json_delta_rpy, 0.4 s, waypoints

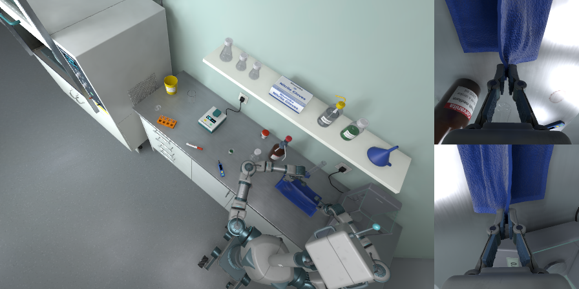R 524 -158 104, 25 7 -97, 97 -7 25, 4. L 549 130 107, 9 6 -99, -99 7 -8, 5. Base. Camera -212 348 1502, 41 21 -89, 62 -78 11

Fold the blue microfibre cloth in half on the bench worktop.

{"right": {"position": {"x": 66.0, "y": -7.0, "z": -36.0}, "rotation": {"roll": 0.3, "pitch": -11.8, "yaw": 2.7}, "grip": 0.00}, "left": {"position": {"x": 56.3, "y": -2.4, "z": -35.9}, "rotation": {"roll": 5.1, "pitch": -8.7, "yaw": 2.8}, "grip": 0.00}}
